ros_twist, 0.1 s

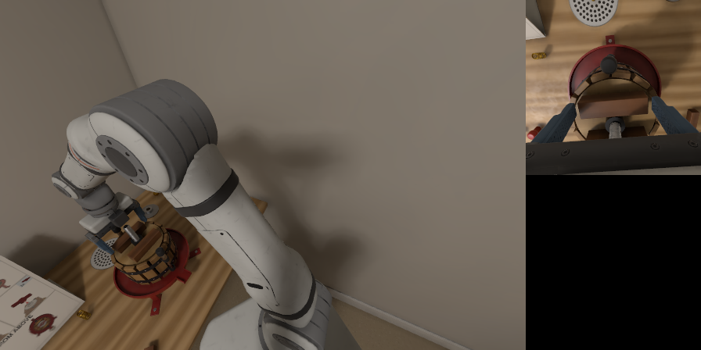R 463 327 234, 0 0 -100, 62 -78 0, 105. Base. Camera -2 113 765, 65 -34 -68, -46 -89 0

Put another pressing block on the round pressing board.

twist: {linear: {x: -0.012, y: 0.001, z: 0.219}, angular: {x: 0.00, y: 0.00, z: 0.04}}
gripper: {position: 0.105}
cmd_vel: {linear: {x: 0.000, y: 0.000}, angular: {z: 0.00}}
